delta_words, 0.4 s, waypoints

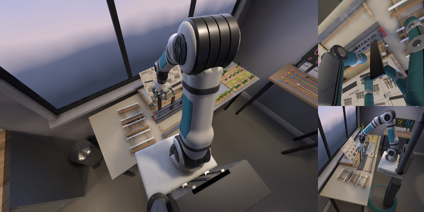R 18 662 522, 0 100 0, -55 0 84, 42, tips 0 -25 143, 89 -29 145, 22 23 145, -21 21 145, -90 -30 145. Base. Camera 1015, 0 83 55, 100 0 0

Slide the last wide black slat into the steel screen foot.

R down 4 tipaway 0 close 15t500499500i501500500m492498498r507499498l500500500 B500500500
